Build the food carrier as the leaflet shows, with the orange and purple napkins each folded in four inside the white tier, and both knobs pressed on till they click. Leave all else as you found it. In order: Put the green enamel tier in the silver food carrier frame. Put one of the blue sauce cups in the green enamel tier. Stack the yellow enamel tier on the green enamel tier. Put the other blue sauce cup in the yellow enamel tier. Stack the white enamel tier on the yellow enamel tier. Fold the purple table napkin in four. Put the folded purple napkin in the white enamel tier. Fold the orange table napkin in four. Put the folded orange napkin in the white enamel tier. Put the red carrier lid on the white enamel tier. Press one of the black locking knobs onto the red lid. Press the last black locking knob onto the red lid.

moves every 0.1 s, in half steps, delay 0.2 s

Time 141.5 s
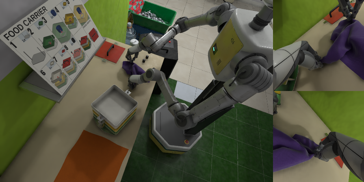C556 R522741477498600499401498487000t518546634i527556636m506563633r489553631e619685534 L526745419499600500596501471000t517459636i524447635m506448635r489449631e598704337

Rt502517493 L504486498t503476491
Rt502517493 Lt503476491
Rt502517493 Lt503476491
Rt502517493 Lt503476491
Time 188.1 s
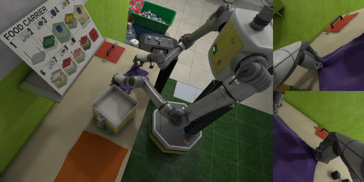C556 R531745467482598509412480542000t517541634i524553635m506551635r489551631e630705509 L497745419483598512580521443000t517459635i524447635m506447634r489448632e585696335

Rt501516494 L486498513498502496500t502479492
R500500500498502499500t501513496i499492497m500498498r500503501 L492498507t502483494i499506498m500501499r500498500e482488508
Rt500504498i500502499m501506499r500509501 Lt500494497i500496500m501493500r500491500e489492503
Rt499495500i500512500m501515500r500516501 Lt499505499i500487501m501487501r500488500
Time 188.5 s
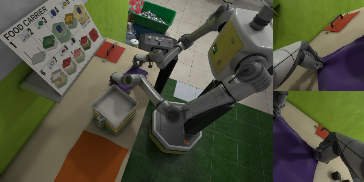C556 R530746467484598508412482543000t517541634i524553635m506551636r489551631e629705509 L493746422486599510579517441000t517459635i524447635m506447634r489448632e580693338

Rt499492501i500516501m500515500r500512500 Lt499508500i500486500m500487501r500485500
Rt498491501i500513500m500512500r500509500 Lt498509501i500486499r500491500
Rt499495501i500505500m500504500 Lt499505500i500494499
Rt500499500 L503498499t500501500m500499500
